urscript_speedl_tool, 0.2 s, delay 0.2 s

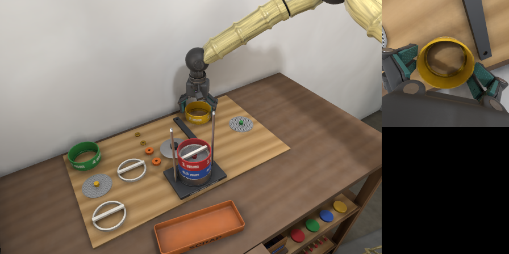R 10 711 916, 0 100 0, -97 0 24, 112. Base. Camera 748, -2 65 76, 100 3 0

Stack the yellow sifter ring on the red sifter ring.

speedl(in_tool([0.000, 0.000, 0.000, 0.00, 0.00, 0.00]), a=5)
rq_move(46)
set_base([0.000, 0.000, 0.00])
